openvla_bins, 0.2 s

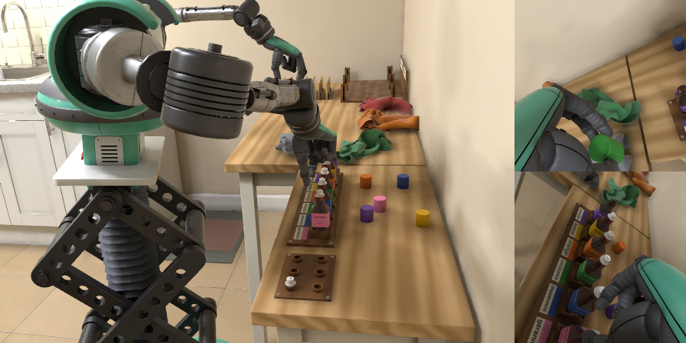R 109 7 1046, 9 93 36, 38 -37 85, 13, tips 15 27 124, 15 67 125, 6 43 74, -10 40 66, -21 39 59. L 88 -243 1398, 6 94 34, -99 9 -7, 22, tips 14 -26 125, 23 -63 126, 6 -65 125, -10 -42 58, -22 -41 52. Camera 524, -7 -93 -35

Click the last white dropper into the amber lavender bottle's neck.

117 148 93 127 128 130 35 128 128 128 128 128 128 128 128 128 128 128 128 128 128 128 128 128 128 128 128 128 19 128 128 128 128 128 128 128 128 128 128 128 128 128 128 128
